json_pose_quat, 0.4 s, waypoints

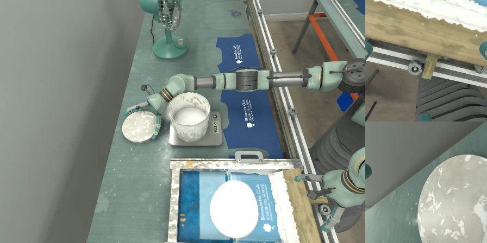R 665 -743 50, 91 -17 -37, -36 7 -93, 142, tips 0 -82 144, 87 44 136, -87 44 136. L 447 -69 102, 0 0 -100, 0 -100 0, 142, tips 0 82 147, 71 -41 147, -71 -41 147. Camera 830 -204 775, -34 -45 -82, -73 68 -7
{"right": {"position": [0.665, -0.743, 0.050], "rotation": [0.361, -0.529, 0.637, -0.429], "gripper": 0.142, "thumb": [0.000, -0.082, 0.144], "index": [0.087, 0.044, 0.136], "middle": [-0.087, 0.044, 0.136]}, "left": {"position": [0.447, -0.069, 0.102], "rotation": [0.001, -1.000, 0.000, 0.001], "gripper": 0.142, "thumb": [0.000, 0.082, 0.147], "index": [0.071, -0.041, 0.147], "middle": [-0.071, -0.041, 0.147]}}

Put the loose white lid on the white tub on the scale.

{"right": {"thumb": [0.000, -0.083, 0.143], "index": [0.069, 0.040, 0.144], "middle": [-0.070, 0.041, 0.144]}, "left": {"position": [0.447, -0.070, 0.102]}}
